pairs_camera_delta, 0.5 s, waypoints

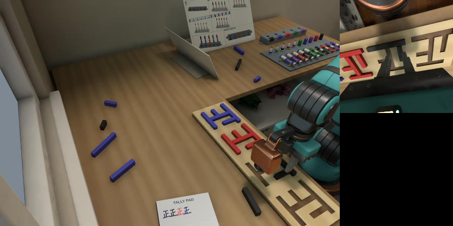R 328 144 718, 1 75 66, 47 58 -67, 30. Base. Camera 644, -1 -75 -66

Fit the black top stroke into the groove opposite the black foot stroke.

position x=+3 y=-159 z=+137 rotation rx=-0.2 ry=-9.3 rz=-8.1 | base forward=+0 left=+0 turn_left=+0.0
